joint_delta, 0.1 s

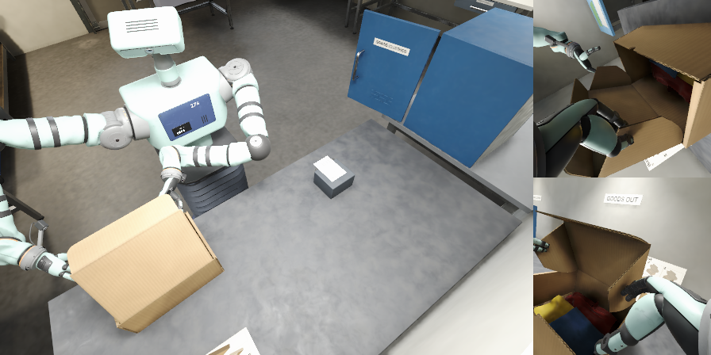R joints 1 123 -47 99 18 61 72, 353 -475 198, 10 57 -82, 94 22 26, 75, tips 13 -4 104, 18 84 105, 3 83 105. L joints 82 0 -82 110 35 -118 56, 362 -188 220, 94 15 -32, -18 98 -7, 0, tips 13 -33 103, 18 -43 105, 4 -44 104. Torso joints 295. Base. Camera 884 -138 925, -54 28 -79, 54 84 -7

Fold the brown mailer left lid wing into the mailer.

R498490491501502497484501t500500500i500501500m500500500 L487488463491464486515500t502477489i497518490m500504498 B500500500
